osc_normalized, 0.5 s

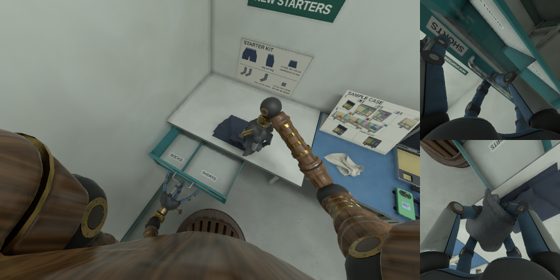R 573 -152 998, 0 0 -100, 98 -18 0, 40, tips 0 -30 178, 30 1 178, 0 30 178, -29 0 178. L 356 241 735, 94 -34 -5, -4 2 -100, 0, tips 0 9 179, 116 0 177, 0 -4 176, -116 0 177. Base. Head 10 58. Camera 104 11 1735, 52 9 -85, 18 -98 0

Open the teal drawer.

[-0.001, 0.002, 0.000, 0.000, 0.000, 0.000, 0.59, 0.000, 0.000, 0.000, 0.000, 0.000, 0.000, 0.000, 0.000, 0.000, 0.000, 0.000, 0.000, -0.073, 0.025, 0.000, 0.000, 0.000, 0.000, 1.00, 0.000, 0.000, 0.000, 0.000, 0.000, 0.000, 0.000, 0.000, 0.000, 0.000, 0.000, 0.000, 0.000, 0.000, 0.000, 0.000, 0.000]
